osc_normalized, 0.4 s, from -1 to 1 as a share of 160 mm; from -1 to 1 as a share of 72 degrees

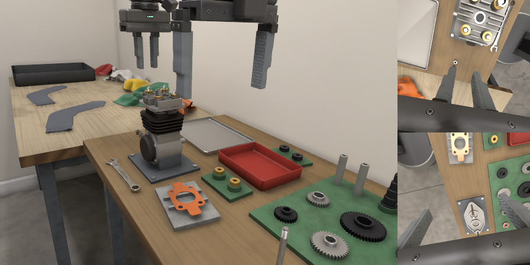R 442 -298 267, 0 0 -100, 100 6 0, 110. L 475 84 238, 0 0 -100, -99 -11 -1, 26. Base. Camera 235 -590 339, 47 80 -37, 87 -49 3

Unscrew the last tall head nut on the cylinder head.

[0.000, 0.000, 0.000, 0.000, 0.000, 0.000, -1.00, -0.060, -0.390, -0.022, 0.003, 0.002, -0.632, 0.53, 0.000, 0.000, 0.000]
